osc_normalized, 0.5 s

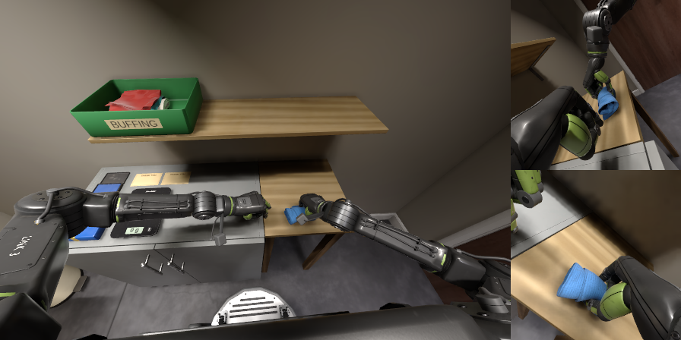R 401 -215 833, 3 6 -100, 99 11 4, 6, tips 16 32 124, 16 61 125, 7 45 63, -11 43 56, -22 42 51. L 380 -62 883, 9 -43 -90, -17 88 -44, 0, tips 21 -45 81, 17 -48 124, 6 -43 74, -10 -40 66, -22 -39 60. Base. Camera 101 -7 1441, 67 -5 -74, -8 -100 0

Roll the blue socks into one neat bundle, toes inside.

[0.028, 0.000, 0.002, -0.044, 0.443, 0.000, 1.00, 0.000, 0.000, 0.000, 0.000, 0.000, 0.000, 0.000, 0.000, 0.000, 0.000, 0.000, 0.000, 0.000, 0.000, 0.000, 0.030, -0.149, 0.029, -0.147, -0.038, -0.002, 1.00, 0.000, 0.000, 0.000, 0.000, 0.000, 0.000, 0.000, 0.000, 0.000, 0.000, 0.000, 0.000, 0.000, 0.000, 0.000, 0.000, 0.000, 0.000]
